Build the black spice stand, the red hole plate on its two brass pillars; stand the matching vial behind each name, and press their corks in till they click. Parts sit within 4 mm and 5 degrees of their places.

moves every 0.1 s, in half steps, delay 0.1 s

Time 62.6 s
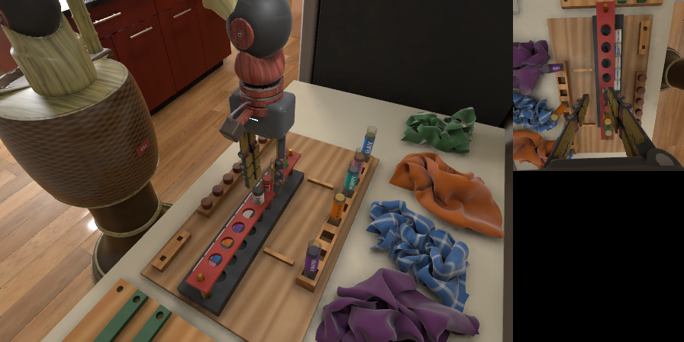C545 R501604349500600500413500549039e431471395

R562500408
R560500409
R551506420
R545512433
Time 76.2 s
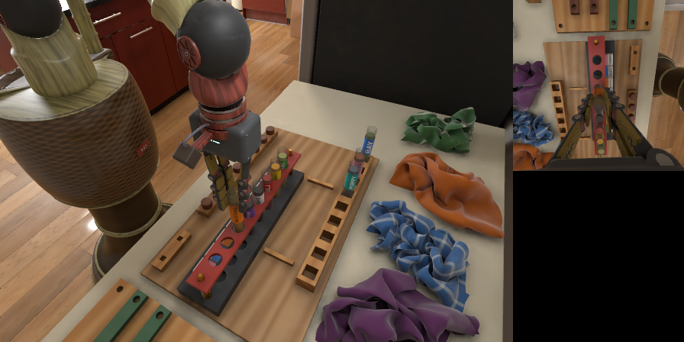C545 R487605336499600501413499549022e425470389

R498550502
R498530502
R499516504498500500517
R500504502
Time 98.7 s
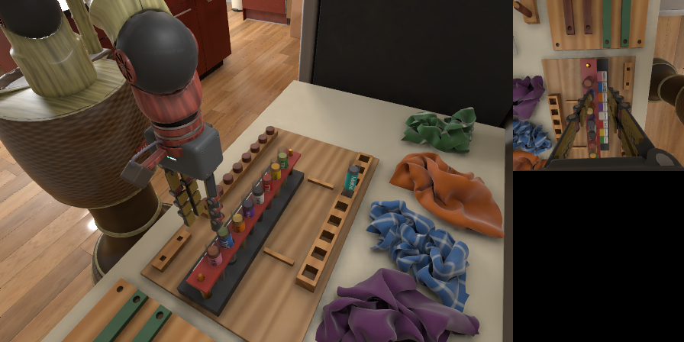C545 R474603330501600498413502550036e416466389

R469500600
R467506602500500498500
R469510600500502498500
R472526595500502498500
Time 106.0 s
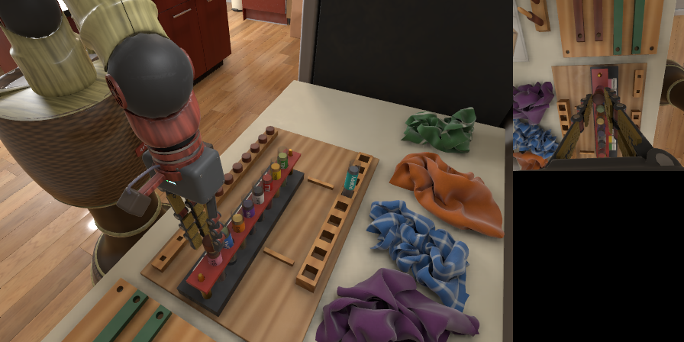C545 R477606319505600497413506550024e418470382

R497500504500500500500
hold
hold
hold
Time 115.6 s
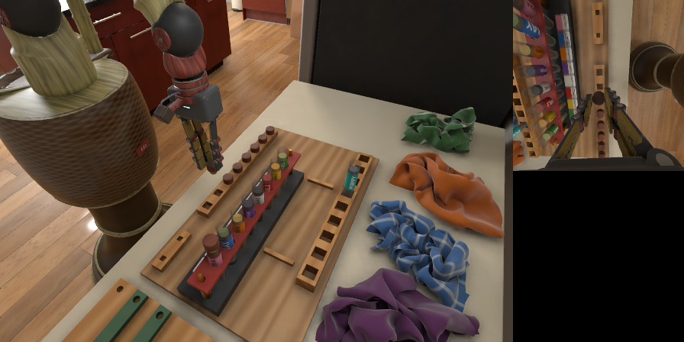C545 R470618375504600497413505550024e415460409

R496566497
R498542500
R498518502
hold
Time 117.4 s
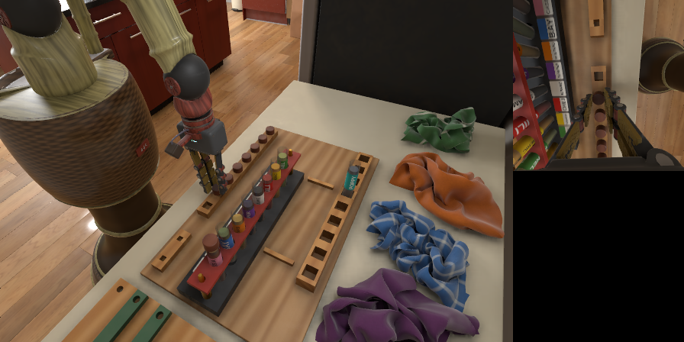C545 R471634374505600497414506550024e426472402

hold
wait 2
R498496500500500500511
hold
hold
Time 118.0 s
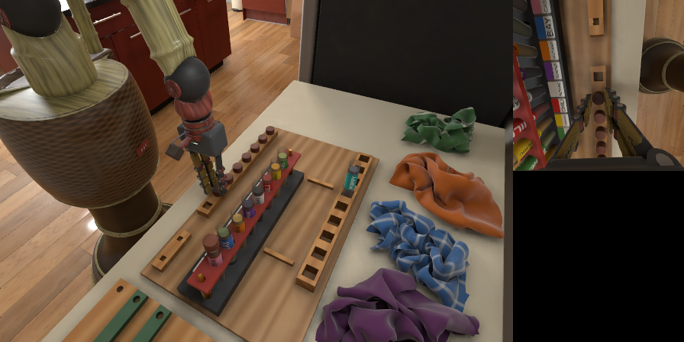C545 R471635374505600497414506550024e426472401

R498498502
hold
hold
hold
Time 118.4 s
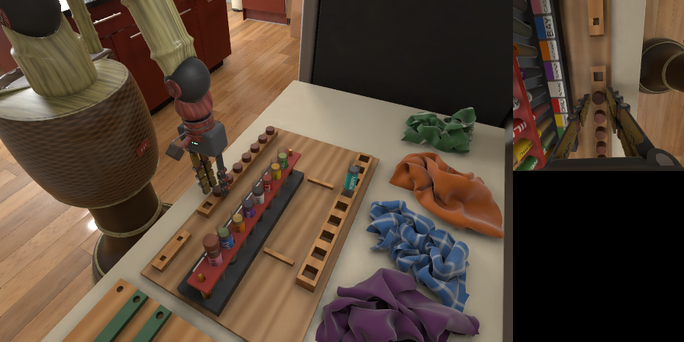C545 R471636374505600497414506550036e426473401

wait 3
R498476502
R498450502500500500506
R496414501
R494392501
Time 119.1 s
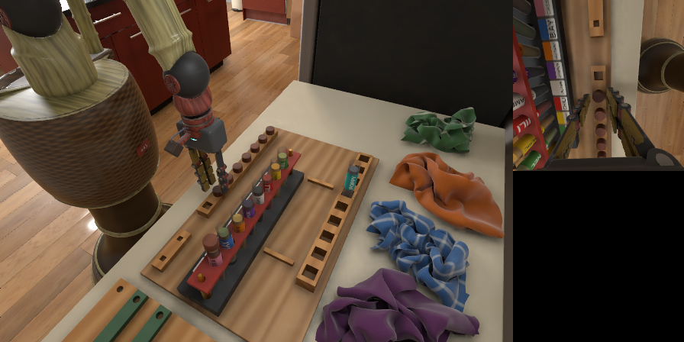C545 R471633375505600497414506550036e424470403

R496378501
R498378498
R507396471501500504500
R517418440503500507500
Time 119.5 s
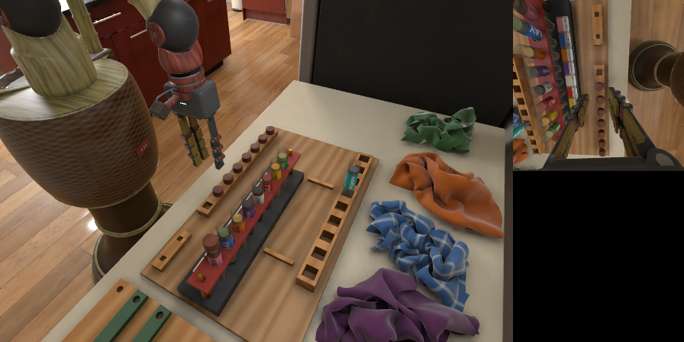C545 R470609375506600497414507550042e411457411

R525448411506500509500
R529468398506500511500
R530482392506500511500
R530490392506500511500
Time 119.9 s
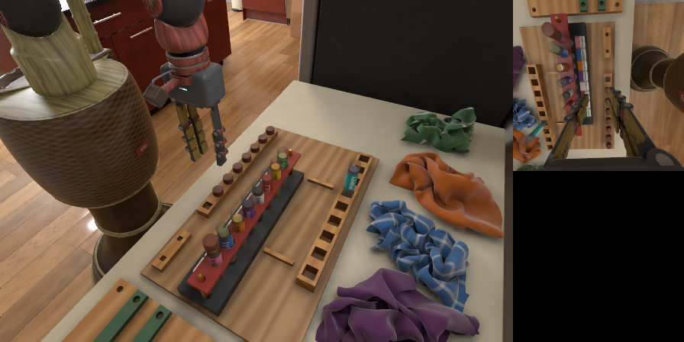C545 R474598360500600500414500550042e411457405

R530496392506498511500
R528506395504498511500
R525516407502500509500
R520524424503500507500
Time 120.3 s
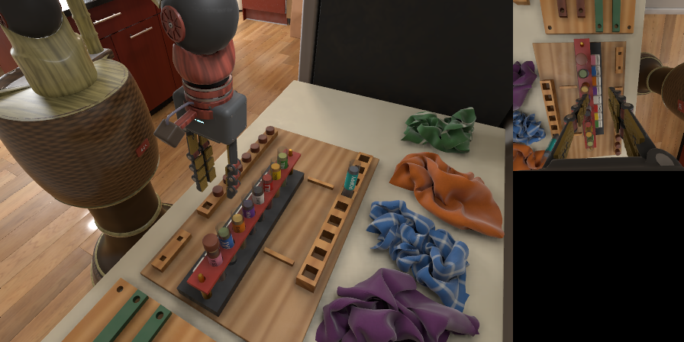C545 R480597341493600504413492549042e421466391

R513524452
R507522475
R501512494
hold
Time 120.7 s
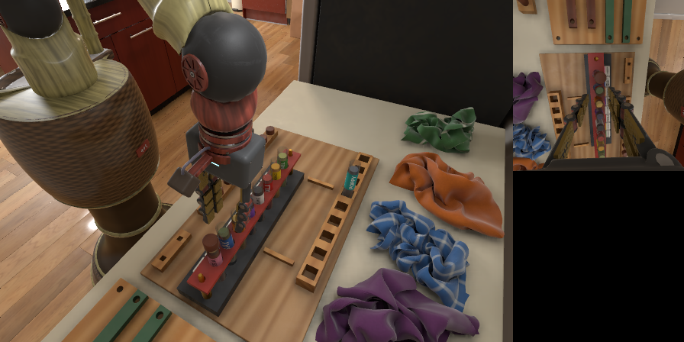C545 R484603326489599507414487549042e427475382

hold
hold
hold
hold
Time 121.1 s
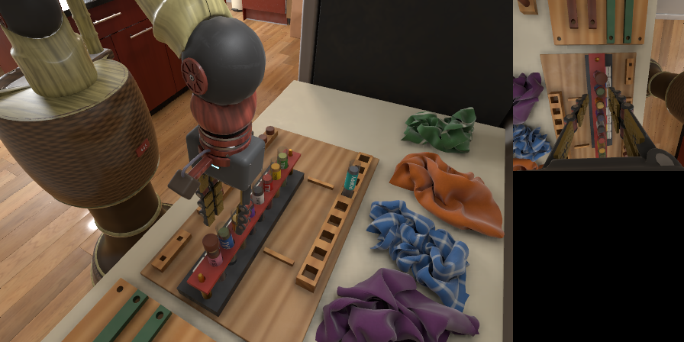C545 R484603326489599506414487549042e427475382

hold
R499496504
hold
hold
hold
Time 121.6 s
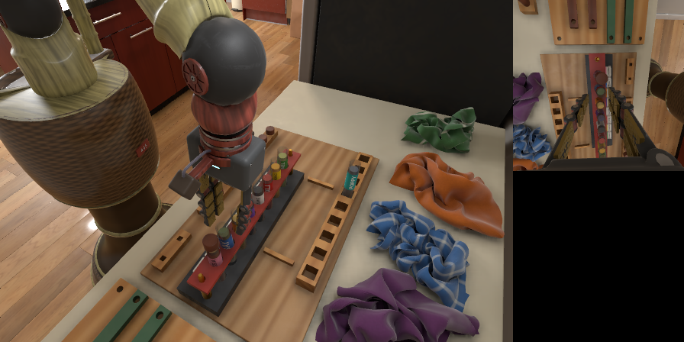C545 R484603326489599506414488549042e427475382

R489518504498500487500
R483542505498500479500
R479554506499500482500
R489546504499500492473
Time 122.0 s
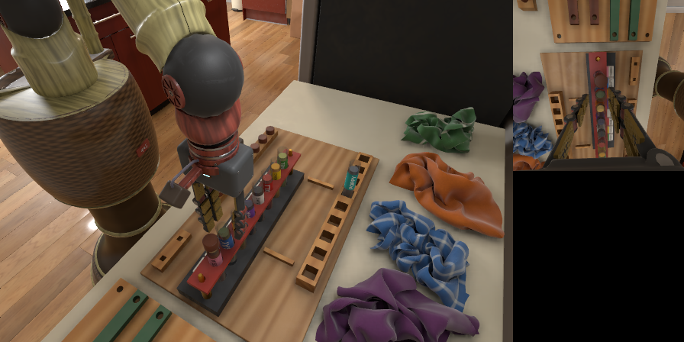C545 R482609327498600506413495549042e425474382

R497530504
R501514504500500500500
hold
hold
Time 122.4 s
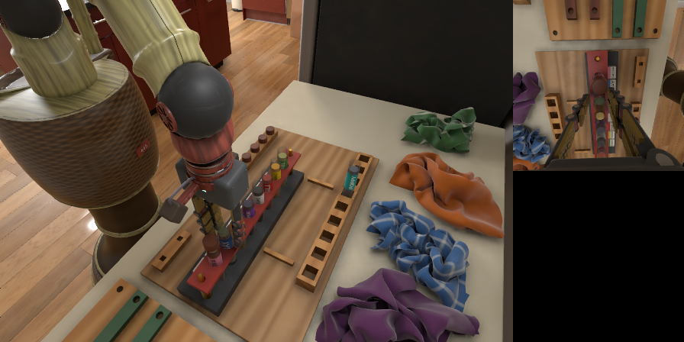C545 R482615327499600506413497549035e425477380

hold
hold
hold
hold
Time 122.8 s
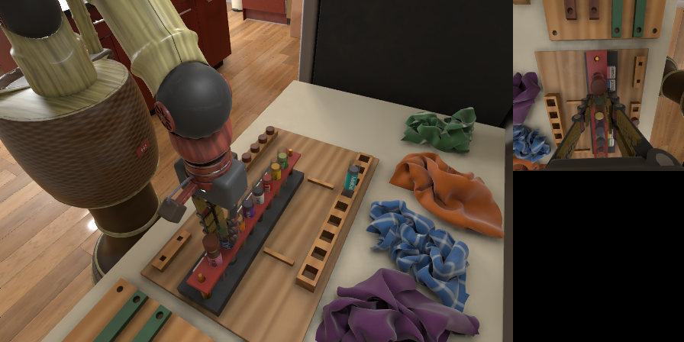C545 R482615327500600506413497549022e425477380

R499496504500500500490
hold
hold
R498496502
hold
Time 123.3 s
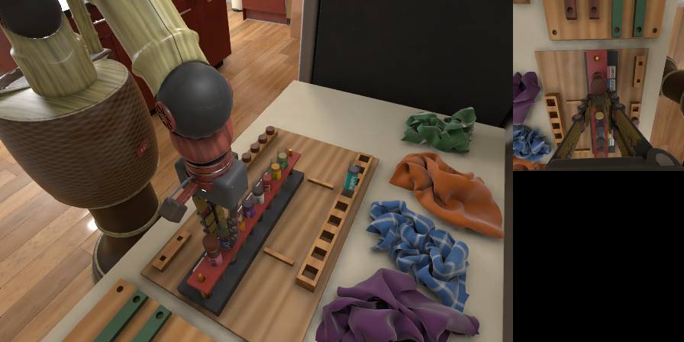C545 R482615327499600506413497549022e425477380

hold
R499494504498500500500
R501492506494500501500
R501492508489500504500
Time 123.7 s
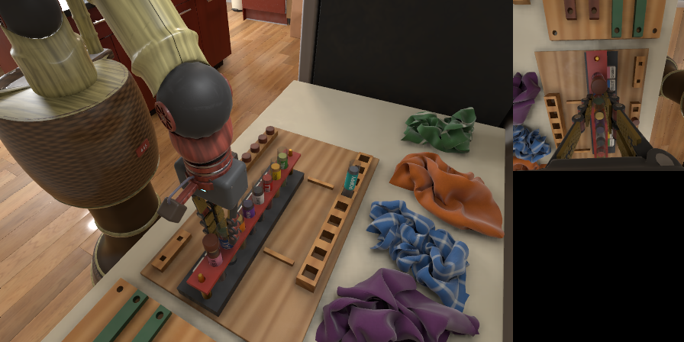C545 R482615327500600505413497549022e425477380

R501494508485500505500
R501496508487500504500
R501498506491500502500
R498502502
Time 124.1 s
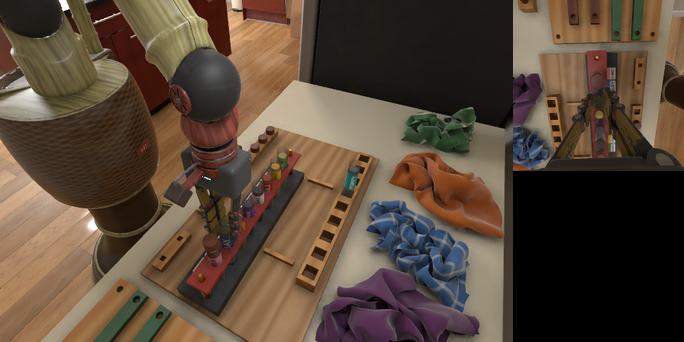C545 R482614328497600497413499549022e426475384

R498506502
R498508502
R500506502
R500506502
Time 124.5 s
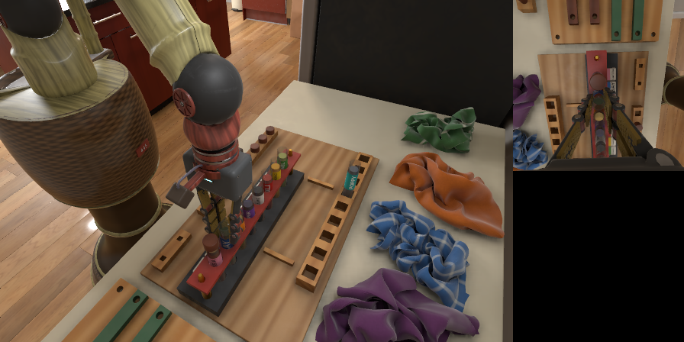C545 R482616328496600496413499549022e427476384

R500506502
R497504504
hold
hold
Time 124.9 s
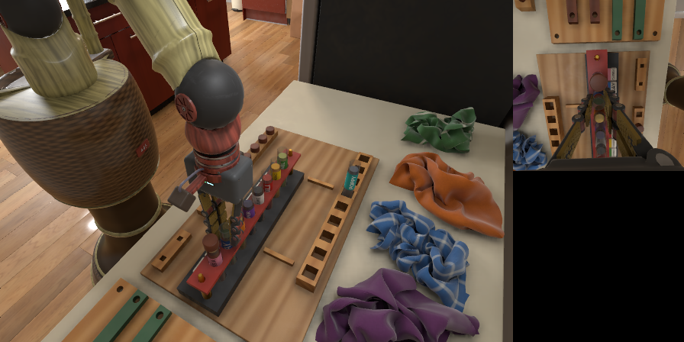C545 R482618328496600496413499549022e427477383

R500500502
R500502502500500500517
hold
hold
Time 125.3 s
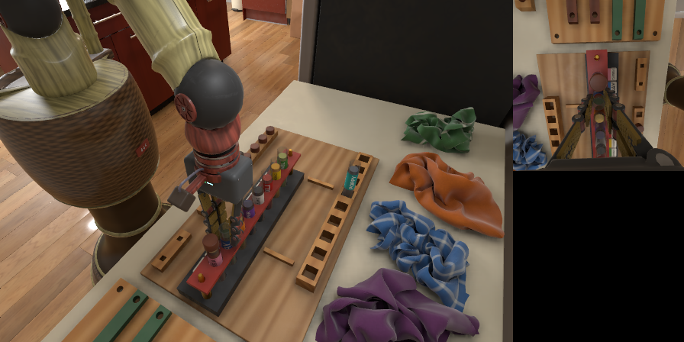C545 R482618328496600496413499549022e427477383

hold
hold
hold
hold
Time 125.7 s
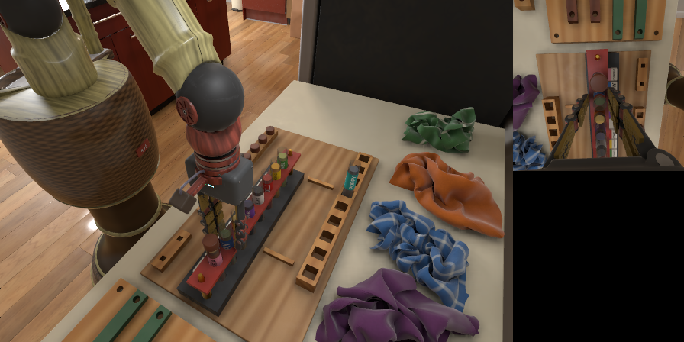C545 R482618328496600496413499549039e427477383

hold
hold
R498478502500500500497
R498456502500500498500
R500422502
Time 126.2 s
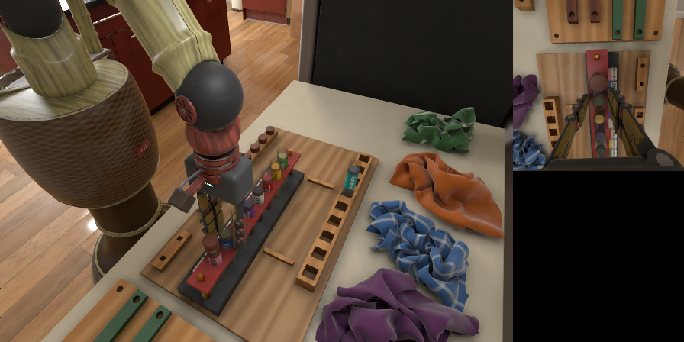C545 R482618328496600496413499549039e427476383

R496408509500500498500
R491418539501500496500
R480446574
R472474596500500498500
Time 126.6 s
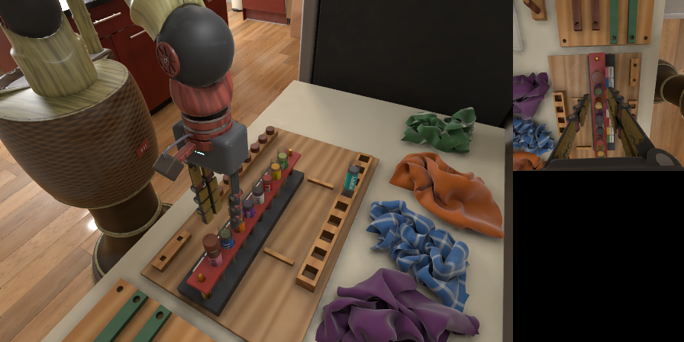C545 R482602330499600496413501549036e421467389

R473484603500500498500
R471496602
R471500602502500498500
R471506602503500496500
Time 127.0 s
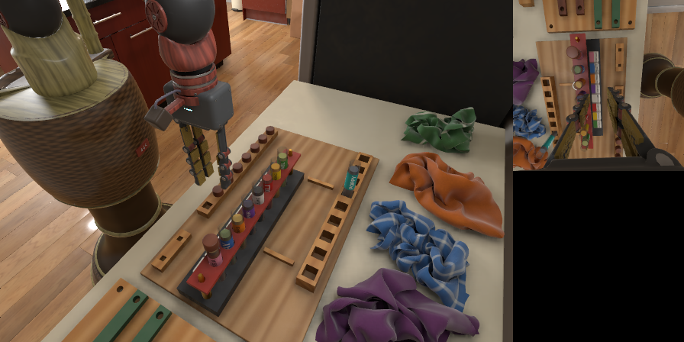C545 R477599350501600496413503550036e414459401

R471512600
R472526595503502496500
R476544583
R487576550503500496500
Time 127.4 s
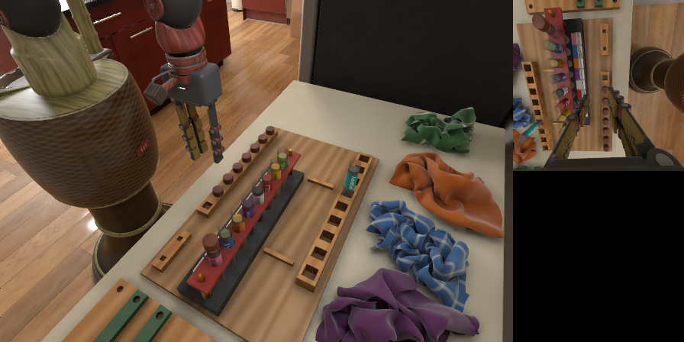C545 R471602369503600496413504550036e409455411

R497600518
R502606498500500498500
R503594494500500498500
R498568498
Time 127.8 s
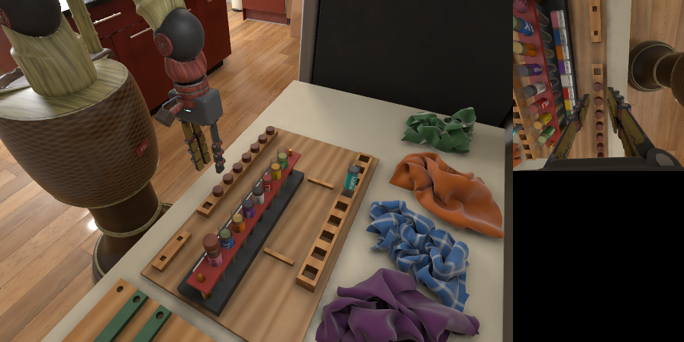C545 R470620376504600497414505550036e417463407

R498542498
R498516500
R498504500
hold
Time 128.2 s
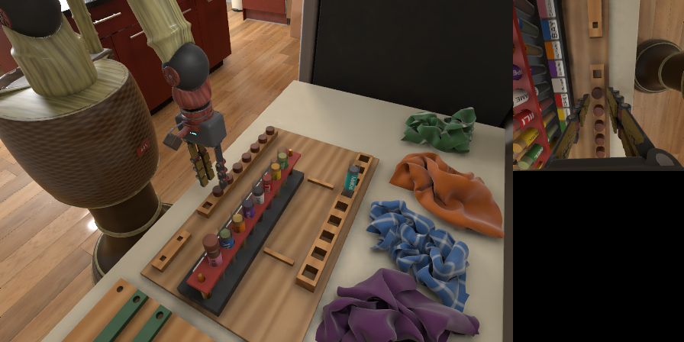C545 R470630376504600497414505550036e423469404

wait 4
R498498500
hold
hold
R500508498
R501518496
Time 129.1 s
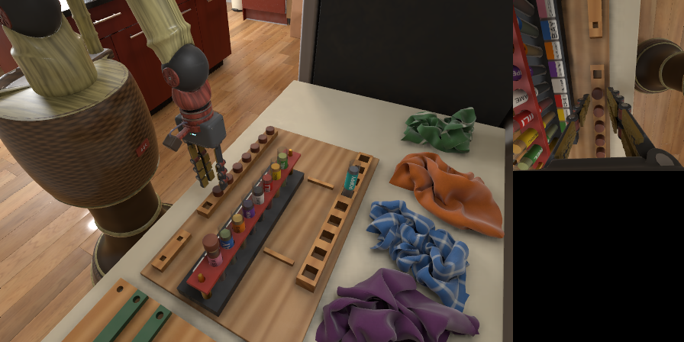C545 R470631375505600497414505550036e423469403

R501524496
R501518496500500498479
R498510498
R498504500
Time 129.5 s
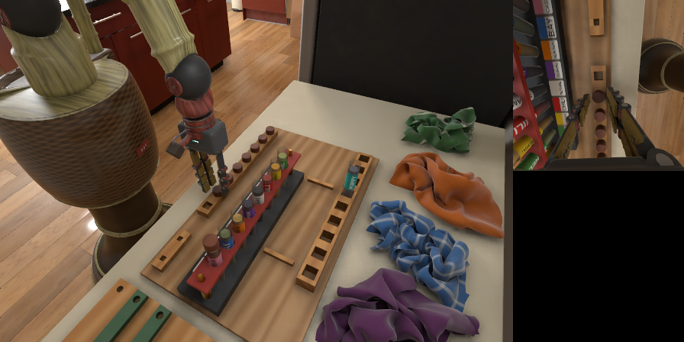C545 R471635375505600497414505550036e426472402

R498500502
hold
hold
hold
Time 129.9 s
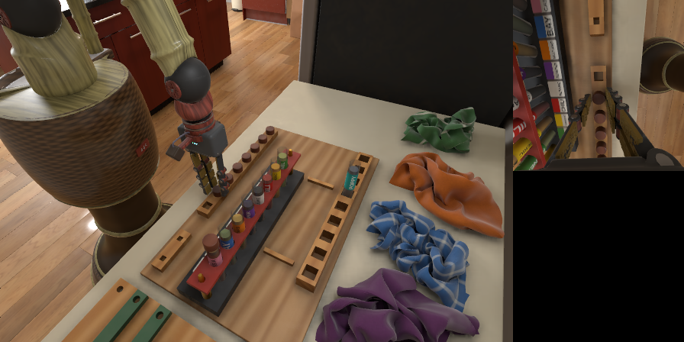C545 R471636375505600497414506550027e426473401

hold
hold
hold
R498478502
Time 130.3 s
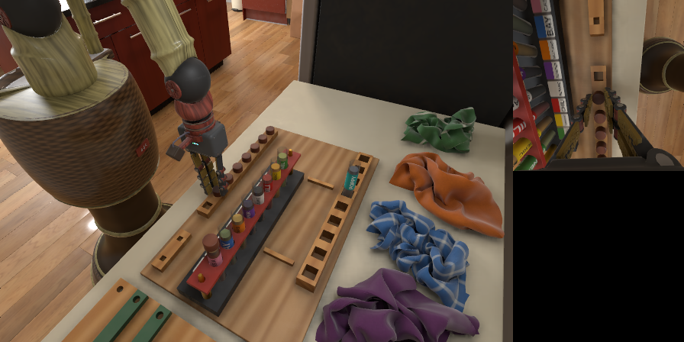C545 R471636375505600497414506550025e426473401

R494458497
R482438474
R467432449
R457434427
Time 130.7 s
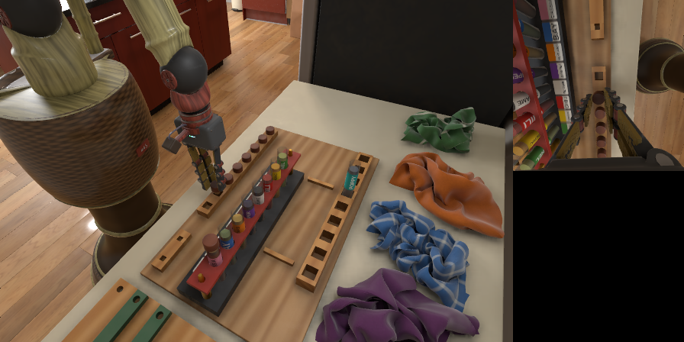C545 R470629373505600497414506550024e422468403

R450442418500500502500
R449448413
R451448414
R454438418
